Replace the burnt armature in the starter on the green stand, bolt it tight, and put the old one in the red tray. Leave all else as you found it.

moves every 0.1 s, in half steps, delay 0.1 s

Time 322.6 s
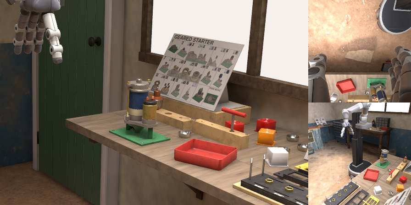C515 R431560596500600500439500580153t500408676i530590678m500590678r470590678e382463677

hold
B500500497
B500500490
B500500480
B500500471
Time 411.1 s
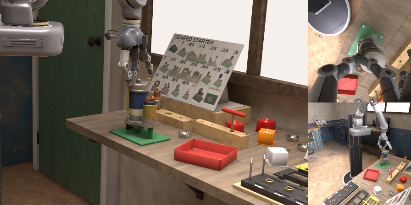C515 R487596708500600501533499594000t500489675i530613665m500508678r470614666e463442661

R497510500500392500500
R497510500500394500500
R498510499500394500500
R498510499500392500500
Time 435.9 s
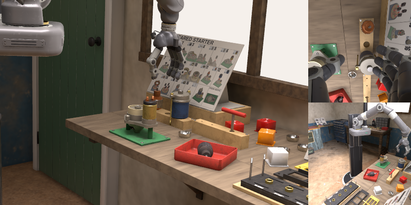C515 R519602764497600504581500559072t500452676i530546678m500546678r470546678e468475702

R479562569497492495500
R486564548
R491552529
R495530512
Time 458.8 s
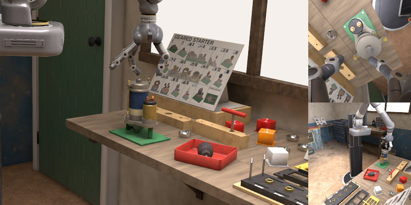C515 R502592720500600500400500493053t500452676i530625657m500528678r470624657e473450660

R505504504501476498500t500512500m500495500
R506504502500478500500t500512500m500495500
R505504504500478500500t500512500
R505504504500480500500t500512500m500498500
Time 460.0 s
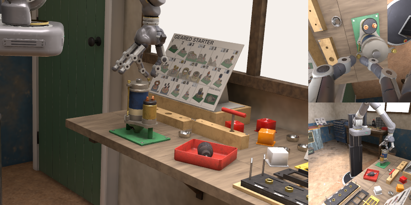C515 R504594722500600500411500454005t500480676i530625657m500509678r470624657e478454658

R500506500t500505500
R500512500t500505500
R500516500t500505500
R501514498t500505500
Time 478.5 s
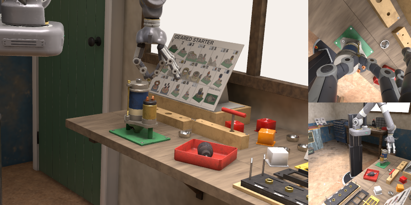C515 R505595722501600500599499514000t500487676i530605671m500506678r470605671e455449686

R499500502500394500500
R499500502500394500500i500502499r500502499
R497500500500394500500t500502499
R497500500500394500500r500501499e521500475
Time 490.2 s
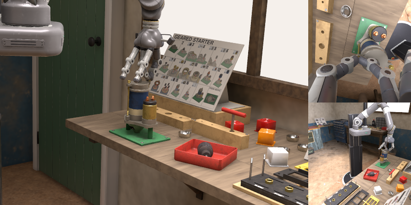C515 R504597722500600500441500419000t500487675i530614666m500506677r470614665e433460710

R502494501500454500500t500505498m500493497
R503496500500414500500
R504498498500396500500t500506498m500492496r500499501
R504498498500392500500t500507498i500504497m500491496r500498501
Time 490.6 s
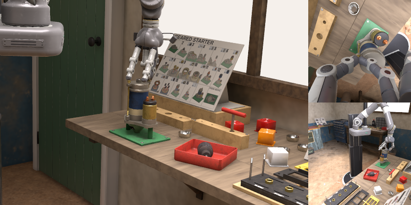C515 R504596721500600500482500402000t500487675i530614666m500506678r470614665e438455704

R504498501500392500500t500508497i500503498m500489495r500497502e531482469
R503500503500394500500i500502498m500488495
R502500501500392500500t500509496i500499500m500487494r500496503
R502500501500392500500t500507498i500496503m500490496r500492505
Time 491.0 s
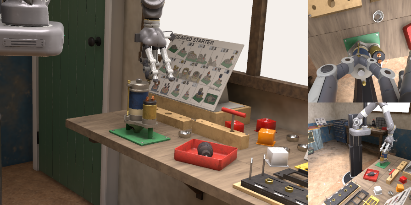C515 R505596722500600500553500415000t500487676i530616665m500506677r470612667e444453699

R502498501500394500500t500502499i500492505m500497499
R500500503500394500500r500497501
R500500503500392500500t500502499i500498501m500497499r500501499
R500500503500392500500i500499500r500504498
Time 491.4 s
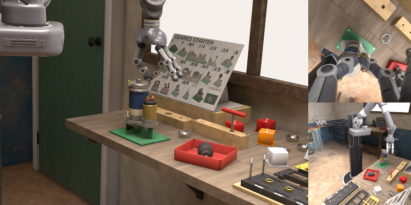C515 R505596722501600500598499482000t500487676i530609669m500506678r470605671e451450691

R499500502500394500500t500502499i500501499r500504498
R499500502500394500500i500501499m500497498r500503498
R499500502499394502500
R499500502499394502500
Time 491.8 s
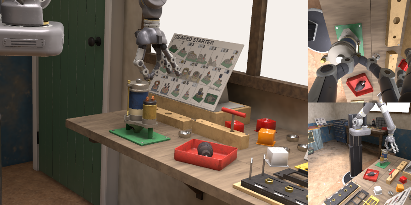C515 R505596723501600500579499561000t500486676i530609669m500506678r470609669e457449684

R497500500500392500500
R497500500500392500500i500501500m500497499
R498498499500394500500e521502475
R498500499500394500500
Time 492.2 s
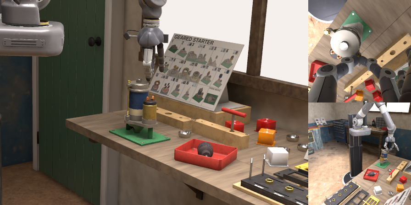C515 R505596723500600500507500600000t500487676i530610668m500507678r470610668e463449677

R496500499500392500500
R497500497500394500500
R498500496500394500500
R500502497500392500500
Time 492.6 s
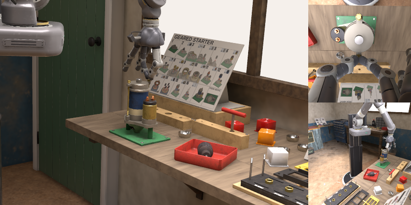C515 R504596723500600500431500572000t500487676i530611668m500507678r470610668e468450671

R500500497500392500500
R500500497500392500500
R500500497500394500500
R500502497500402500500
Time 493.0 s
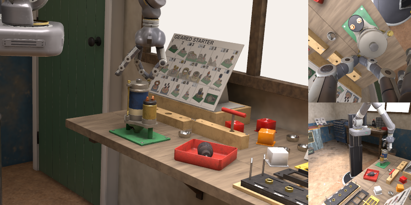C515 R504596722500600500401500486000t500487676i530611668m500507678r470610668e476453662

R500510497500440500500
R500516500500488500500
R500512503500544500500t500504498i500501499m500493497r500502499
R497510503500588500500i500502498r500503498e477492533
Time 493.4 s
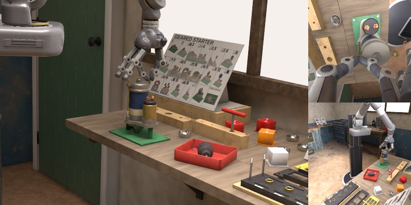C515 R504597722500600500410500457000t500487675i530611668m500507678r470610668e477454662

R499510504500608500500t500504499
R500510503500610500500i500502498r500502499
R502508504500610500500t500503499m500494498
R502510504500610500500t500504499i500502499m500492498r500501499
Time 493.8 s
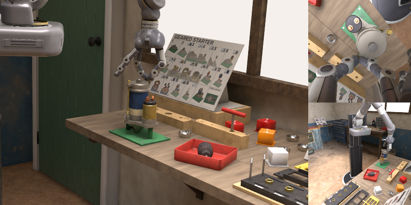C515 R504597722501600500406500534000t500488675i530612666m500507677r470613666e471451669

R503510503502610501500
R503508503502610501500
R506510502500610500500
R506510499500610500500
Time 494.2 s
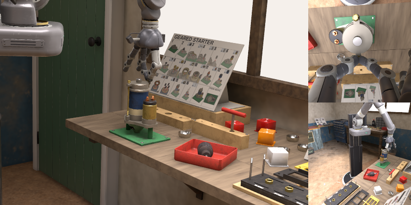C515 R504597723500600501462500592000t500487675i530614665m500507678r470614665e466450675

R506510499502610501500
R506510499502610501500
R505510497499610502500
R505510497499610502500e472506539
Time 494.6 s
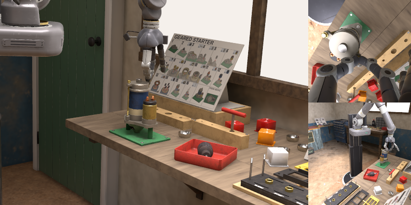C515 R504597723500600501533499594000t500487675i530614665m500507678r470614665e462450680

R504510495500610500500
R502510494500612500500
R502510494500610500500
R502510494500602500500
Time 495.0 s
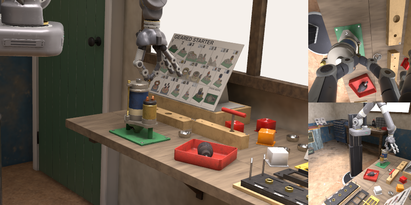C515 R505597723500600501596500528000t500487675i530614665m500506678r470614665e454450689

R501510496500564500500
hold
hold
R500510497498502499500
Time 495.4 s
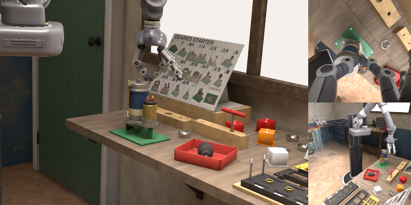C515 R505597722500600501600500491000t500487675i530614665m500506678r470614665e452451691

hold
hold
R500492497
R498476496500496500500t500505499
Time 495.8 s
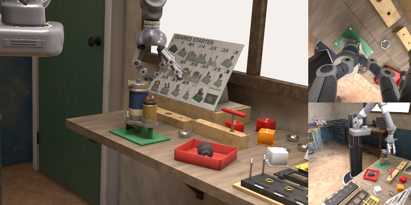C515 R505597722500600500600500491000t500487675i530614665m500506678r470614665e451450691

R495478493500470500500t500502499i500502498m500497498r500503498
R489490491500440500500t500497500i500507495m500505499r500508494
R486498488500416500500t500494500i500510492m500510500r500510493
R483500486500402500500m500510500r500508493
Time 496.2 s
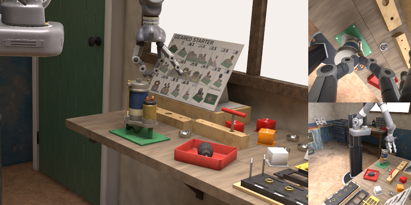C515 R503593721500600500597500523000t500486675i530619662m500509677r470618662e452447685

R480500483500396500500m500507501
R482500485500396500500i500503497r500502498
R482500485498396499500t500499500i500504496
R482500485498396499500
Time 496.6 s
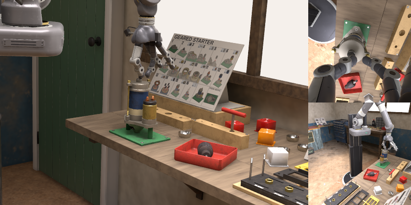C515 R499594717500600501551499586012t500482676i530622660m500517678r470625657e456444677

R480500483499398502500
R482500485499398502500
R482500485500396500500i500503497e512494473
R482500485500396500500
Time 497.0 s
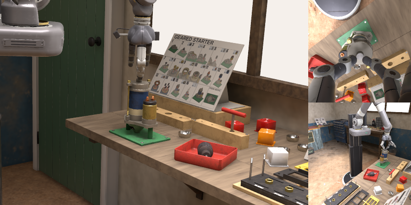C515 R495593714500600500472500596012t500481676i530622660m500517678r470625656e459443670

R482500485500398500500
R483500483500398500500t500504500m500495500
R482500485498396499500
R482500485498396499500t500505500m500494500
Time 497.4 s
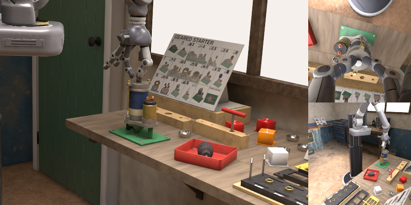C515 R491593711500600501411500546009t500482676i530621660m500515678r470625656e462442663

R480500486500398500500t500505500m500494500
R482502485499402502500t500505500m500494500
R489502488500418500500t500505500
R492502494500438500500t500501500m500497499
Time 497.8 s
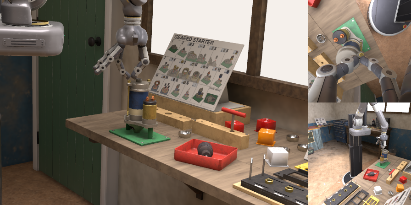C515 R487593708500600500402500479000t500487676i530621660m500509679r470625656e465442657

R496504499500466500500t500506497i500502498m500489495r500496503
R500508500t500503498i500497502m500493497r500493506
R501514498t500503499i500497502
R500516500t500503499i500498501r500495504
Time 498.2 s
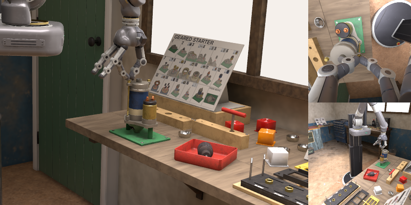C515 R486594707500600500413501451000t500489676i530619662m500507678r470622659e467443655

R500512500r500494505
Rt500509497m500488495r500494505
Rt500514494i500503498m500480491r500493505
Rt500516493i500501499m500477489r500492505
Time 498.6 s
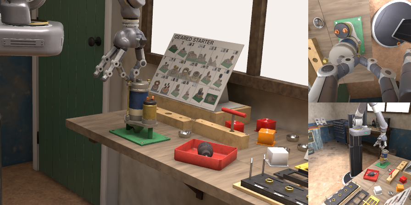C515 R486595707501600500413501451000t500488676i530611668m500507677r470615665e467444656

R502510501500508500500i500499501r500492505
R502510501500546500500i500497502r500492505
R500512503500588500500i500495503r500492505e480496533
R500512503500608503500i500496502r500492504e476496538
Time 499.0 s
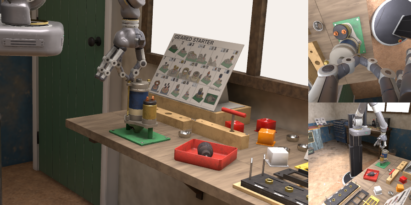C515 R486595707501600500407501464000t500489675i530611668m500507677r470606671e466443657

R502510501502610501500i500496502r500494503e479498535
R502510501500610500500t500512495i500495503m500480491r500496502
R502510501499610502500t500509496i500495503m500485494r500499500
R503510503499610502500t500505498i500498501m500491497r500504498
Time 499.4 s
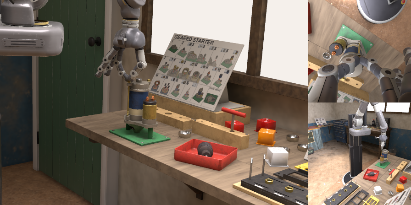C515 R486596707500600500415500553000t500489675i530605672m500507677r470598675e459441665

R504510501500610500500t500504499i500504497m500492498r500510495
R503510500500610500500i500507495r500512493
R503510500500610500500i500508495r500510494
R503510500500610500500i500506496r500507495
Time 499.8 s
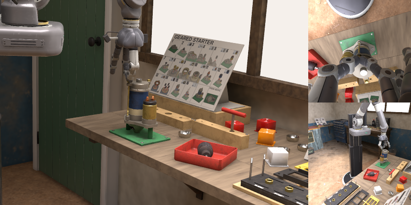C515 R486596708500600500473500596000t500489675i530606670m500507678r470606671e455441670

R501510498502610501500i500505497
R503510497502610501500r500503498
R503510497500610500500
R501510498500610500500e474508538
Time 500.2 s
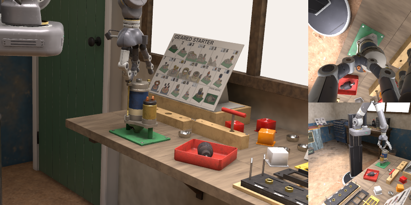C515 R487596708500600501562499578000t500489676i530613666m500507678r470613666e449441677

R501510498500610500500e474508538
R501510496500610500500e476510535
R501510496500610500500e476510535
R500510497500610500500
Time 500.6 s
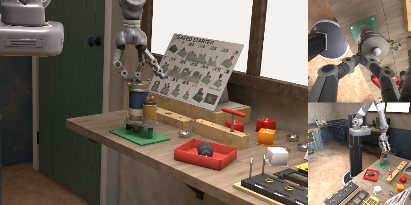C515 R487596707500600500599500517000t500489676i530614666m500506678r470614666e444441682

R500510497500610500500
R500510497500610500500
R498510499500610500500
R498510499500610500500
